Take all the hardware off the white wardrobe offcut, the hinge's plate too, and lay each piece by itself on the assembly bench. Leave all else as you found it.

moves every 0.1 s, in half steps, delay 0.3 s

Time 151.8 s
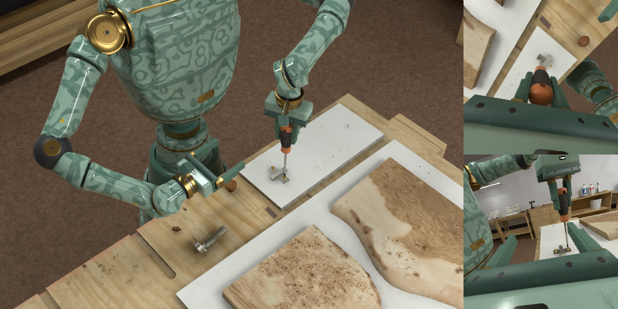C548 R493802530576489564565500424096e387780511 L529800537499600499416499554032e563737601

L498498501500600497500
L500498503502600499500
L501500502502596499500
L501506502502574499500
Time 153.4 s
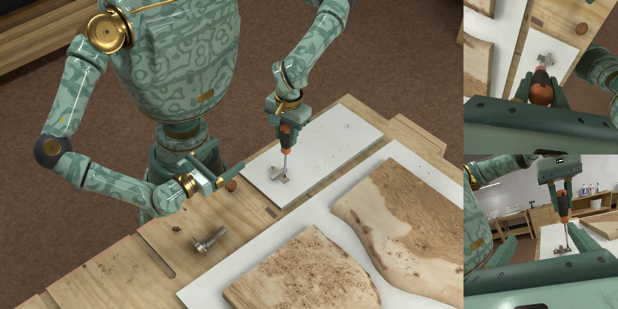C548 R493802530576489564565500424096e387780511 L528801537500600499419500558032e562736601

L500504500498394501500
L500506500498394501500e503530500
L500506500497394502500
L501506502497394502500
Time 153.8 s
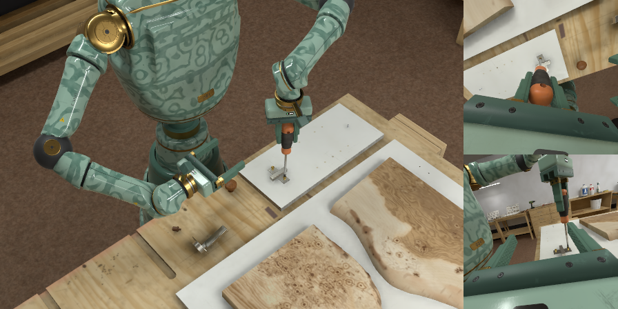C548 R493802530576489564565500424096e387780511 L529801537500600499401500483032e563739601

L501506502497394502500
L500506500498394501500
L500506500500394503500
L501506502497394502500
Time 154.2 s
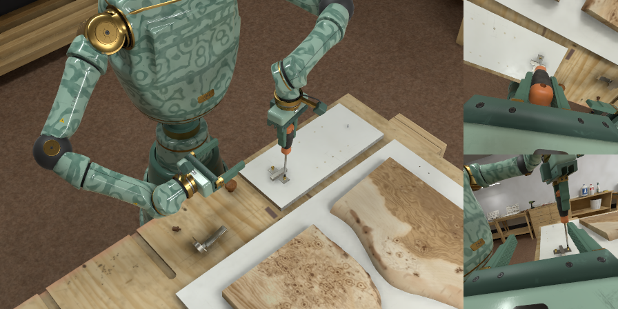C548 R493802530576489564565500424096e387780511 L529801537502600499443500418032e563744601

L500506503497394502500
L498506501498396501500
L498506501500394503500e494534499
L498504501500394503500
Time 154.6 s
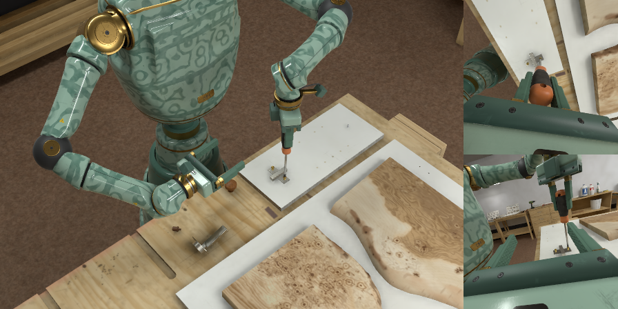C548 R493802530576489564565500424096e387780511 L529801538502600500518499402032e563748601

L498504501498402501500
L498504501498438501500
hold
hold
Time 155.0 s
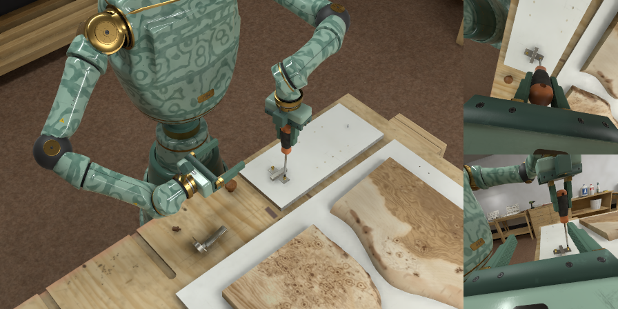C548 R493802530576489564565500424096e387780511 L529801538501600501582499443032e562753600

hold
L500496500
L500490500500504503500
L500490500500540500500
L500494500500580500500
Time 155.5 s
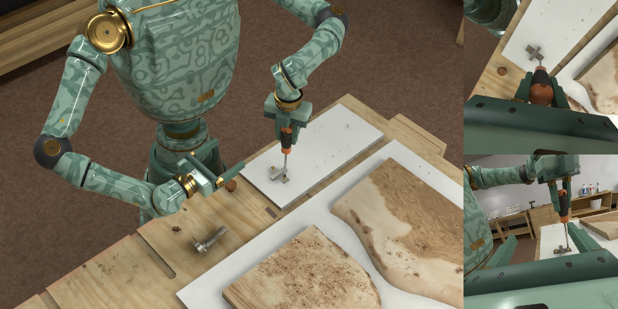C548 R493802530576489564565500424096e387780511 L529801538501600501591499458032e561755600

L500496500500596500500
L502498499500598500500
L502498499499600498500
L500498500500602497500
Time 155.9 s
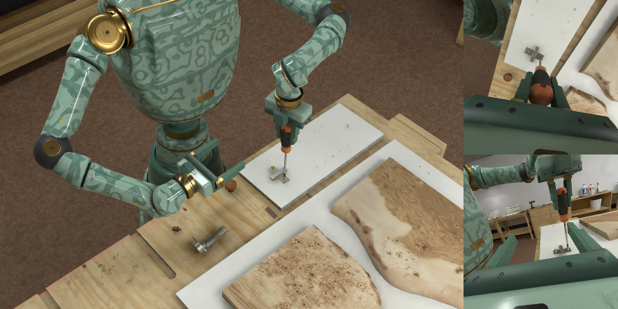C548 R493802530576489564565500424096e387780511 L529800537501600501574500432032e562752600

L498498501502600499500e501484502
L500498500500600500500
L500500500500600500500
L498498501502600499500
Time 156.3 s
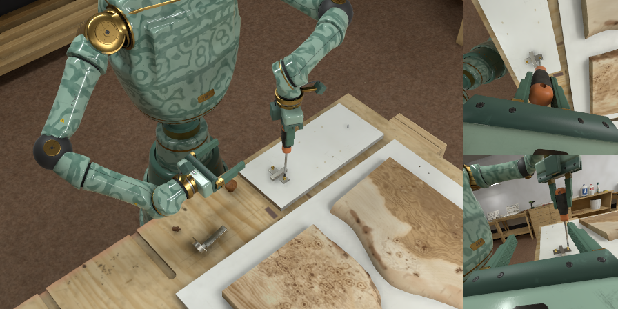C548 R493802530576489564565500424096e387780511 L529800537502600500507500400032e563747601

L497496500500602500500
L497498500500600500500
L498500501499600498500
L498498501499600498500
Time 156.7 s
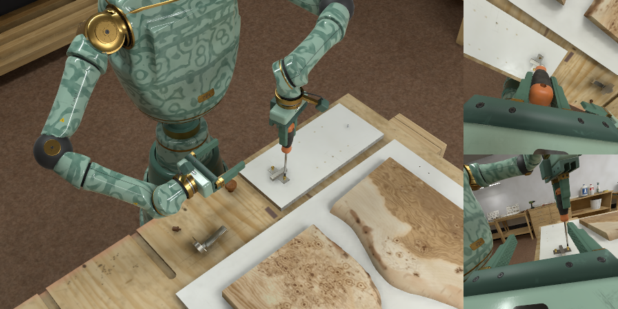C548 R493803530576489564565500424096e387779511 L529800537501600499436500423032e563743601

L498498501502600499500
L498498501502600499500
L498498501500600500500
L500498503500598500500e500494500
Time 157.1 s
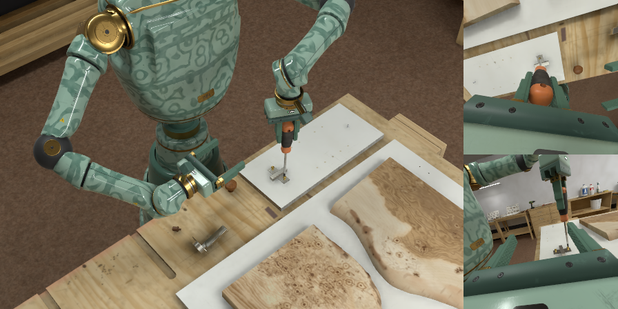C548 R493802530576489564565500424096e387779511 L529800537500600498402500481032e563739601

L500498503502598499500
L498498501502600499500
L498498501500600500500
L498498504500600500500
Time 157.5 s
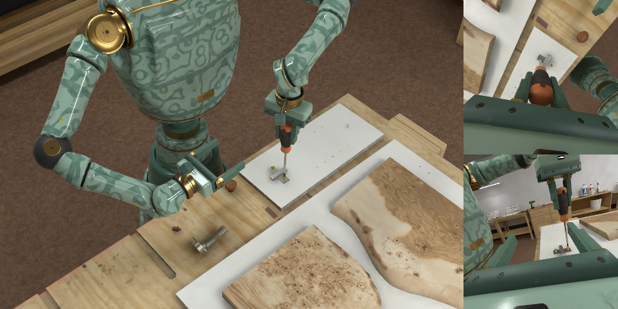C548 R493803530576489564565500424096e387780511 L528799537499600499421500562032e563736601

L500498503502600499500
L500500503500596497500
L500506503500574500500
L501514502500540500500
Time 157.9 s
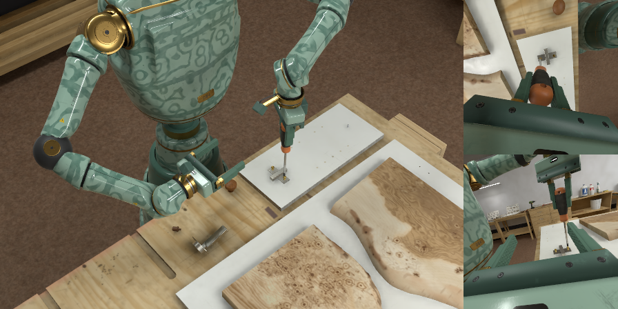C548 R493802530576489564565500424096e387780511 L528800538498600500486500599032e562733601

L500510500500480500500
L497504500500428500500
L499504498498404501500
L500504500500398503500
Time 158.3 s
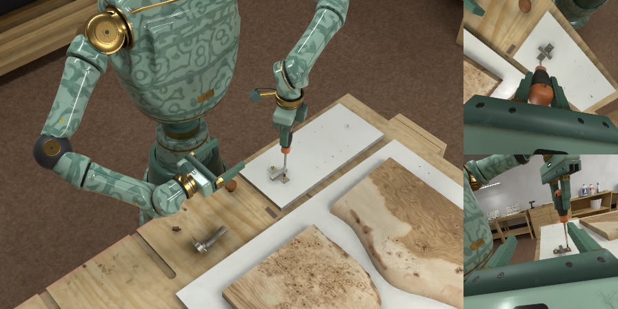C548 R493802530576489564565500424096e387780511 L528801538499600500539500592032e561731601

L500504500500396503500e508526504
L500504500498396501500
L500504500498396501500
L500504500498398501500
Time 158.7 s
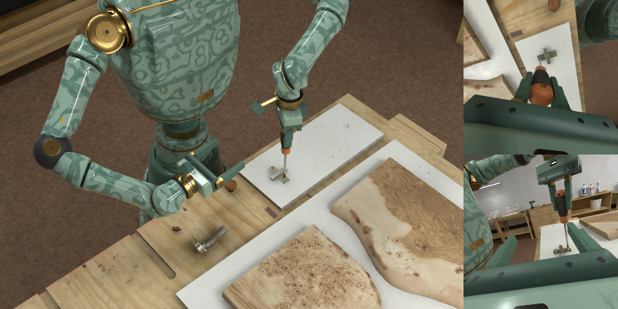C548 R493802530576489564565500424096e387780511 L528801538499600500477500597032e562733601

L502504499498398501500
L502504499498406501500
L500504500498442501500
L500504500498478501500
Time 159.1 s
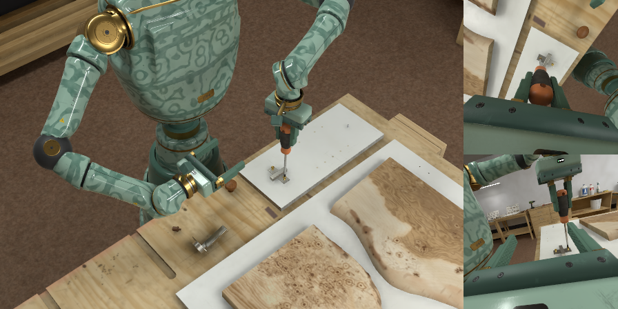C548 R493802530576489564565500424096e387780511 L528801537500600499415500553032e563737601

hold
hold
L500490500
L498476501498500501500
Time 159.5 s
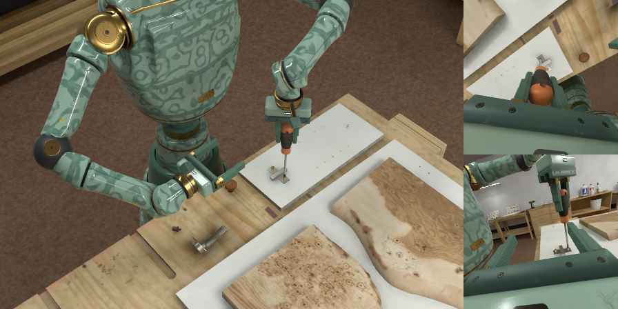C548 R493802530576489564565500424096e387780511 L529801537500600499401500512032e563739601

L488460507498514501500
L475458514500528500500
L462472519500536500500
L451492525500536500500
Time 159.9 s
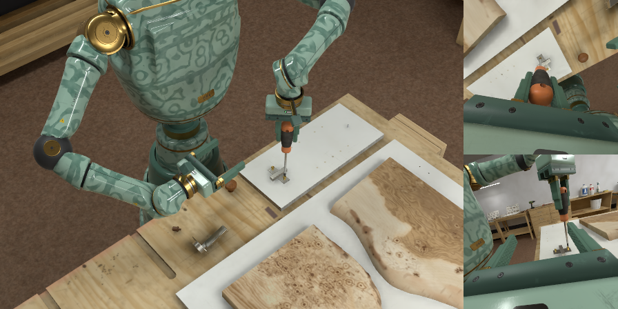C548 R493803530576489564565500424096e387780511 L529799537500600498401500512032e563737602

L450500527500536500500
R504498505500500500460 L450500527498536501500
R520496525500500500460 L448498528498536501500
R538494546500500500460 L451498528500536500500
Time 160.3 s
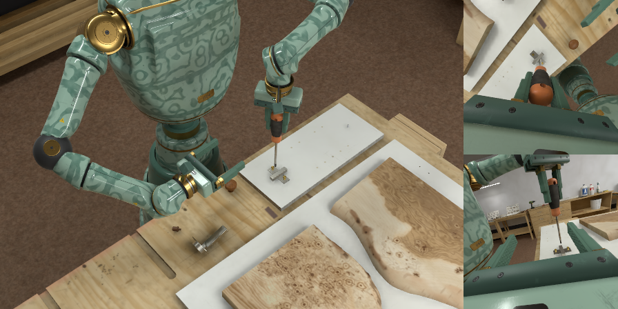C548 R493802530576489564565500424096e387780511 L521793541499600498407500536032e562733602

R546492553 L471500518500534500500
R547492550 L492500506500530500500
R542492544 L500498500500518500500
R538494536 L500498500
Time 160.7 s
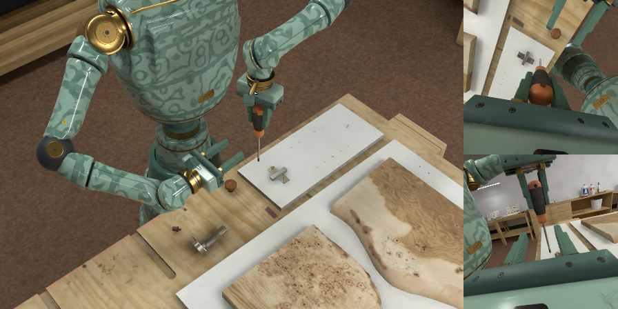C548 R497802535576489565565500424050e389782511 L510793547498600497420500560032e561732600

R536494533
R532494528
R519496518
hold
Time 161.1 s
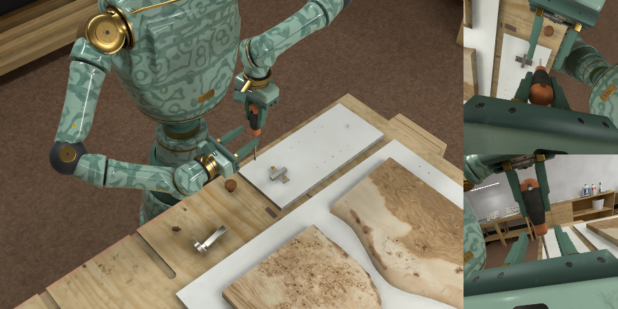C548 R507800545575489565565500424050e396786512 L509793547498600497430500571032e561731600

R498500501
R499500498500500500460
R500500500500500500460
R501500502500500500468
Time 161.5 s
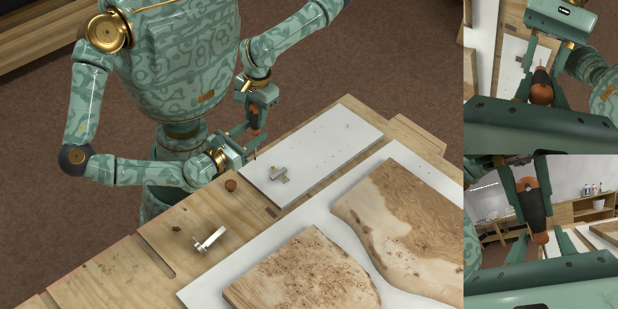C548 R511800549576489565565500424050e399787512 L509793547498600497430500571032e561731600

hold
hold
hold
hold
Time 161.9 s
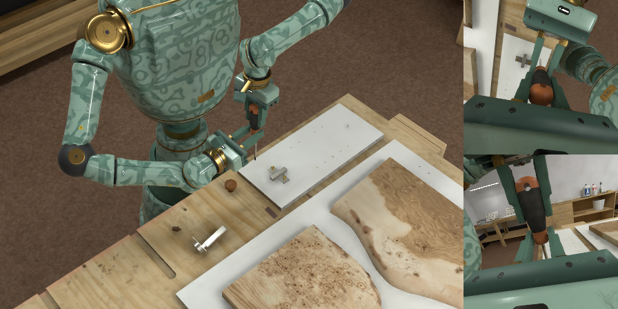C548 R511800549576489565565500424026e399787512 L509793547498600497430500571032e561731600

hold
L498498501500500500525
hold
R498498501
hold
R481498485493500508500e482470486
R448496457485502519500e451430472
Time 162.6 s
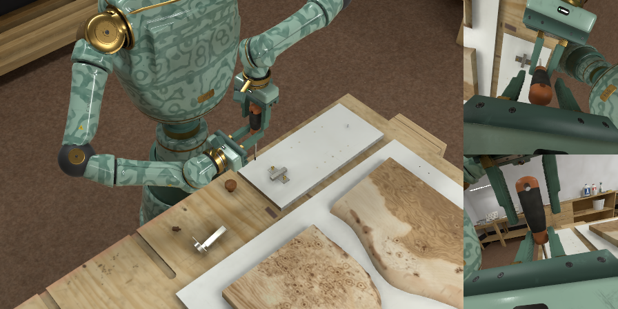C548 R511800549576489565565500424026e399787512 L509793547498600497430500571057e561731600

R426496434478502527500
R419498426478500530500
R423498423476500531500
R425500424476500531500
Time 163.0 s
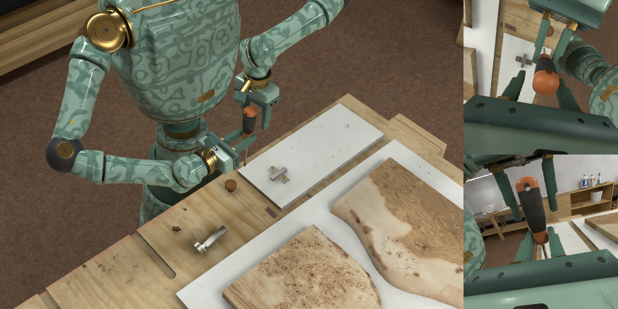C548 R504800542577502564564500423026e394780509 L509793547498600497430500571057e561731600

R424502422476500531500
R422504419476502531500
R420508417476502531500 L501508502496492501464
R420510417476500531500 L506524505490478503500
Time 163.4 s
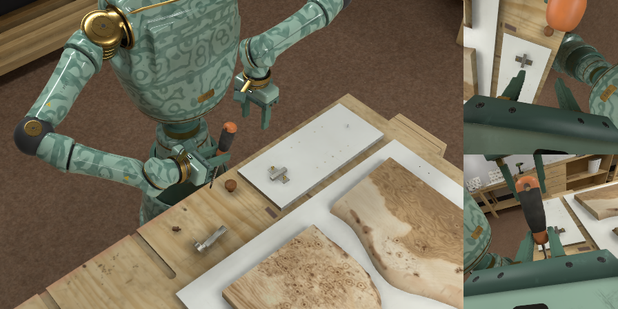C548 R487800525573530561563501423026e381762507 L509793547498600497430500571057e561731600

R422514419476500531500 L511534507488470504500
R422518419476502531500 L512536506488468504500
R419520419477502533500 L512536506486466505500e522544521
R417522420477502533500 L512536506485466504500
